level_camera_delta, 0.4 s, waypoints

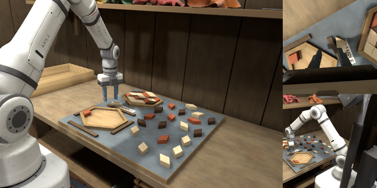R -133 420 982, 0 100 0, 85 0 52, 44. Base. Camera 495, 2 37 93, 100 -4 0

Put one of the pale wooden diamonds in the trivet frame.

R528511526501496500500 B500500500
